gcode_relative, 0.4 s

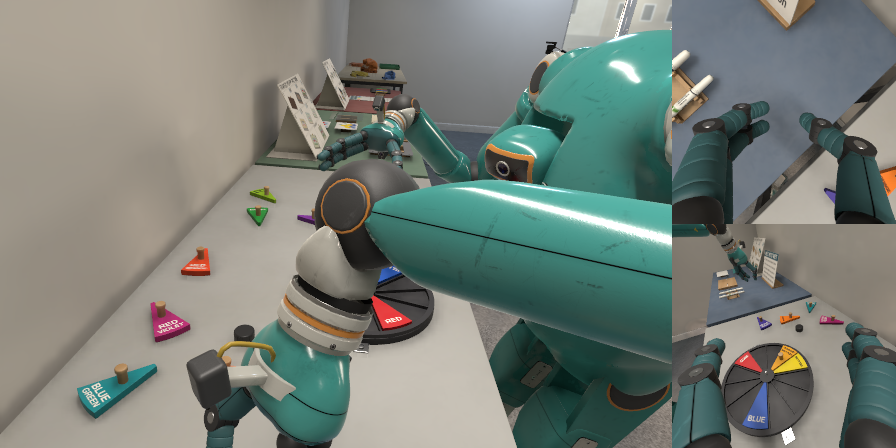R 394 -90 228, 35 88 -30, 92 -38 -4, 126, tips 0 -75 146, 12 74 147, -12 74 147. L 452 508 141, 33 31 -89, 69 -72 1, 32, tips 0 26 145, 12 -24 147, -12 -24 146. Base. Camera 377 701 460, 6 -91 -41, -99 -9 5

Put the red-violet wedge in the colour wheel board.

T2 G91 G1 X3.8 Y-5.7 Z0.2 A0.1 B0.2 C-0.8 S32.3
M100 (base) -0.2 -0.5 0.0
